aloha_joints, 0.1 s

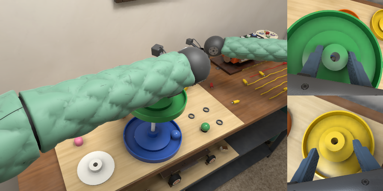R joints -31 99 25 106 95 -44 0, 757 -599 93, 58 21 -79, 34 -94 0, 62. L joints 114 10 -92 112 74 -78 87, 641 -249 259, 58 -21 -79, -34 -94 0, 43. Torso joints 530. Camera 346 165 686, 48 -57 -67, -75 -66 3
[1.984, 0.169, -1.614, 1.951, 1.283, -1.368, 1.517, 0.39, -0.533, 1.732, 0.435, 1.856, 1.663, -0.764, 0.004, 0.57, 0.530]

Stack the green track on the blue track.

[1.968, 0.166, -1.636, 1.964, 1.255, -1.356, 1.538, 0.29, -0.532, 1.732, 0.435, 1.856, 1.663, -0.765, 0.004, 0.57, 0.529]
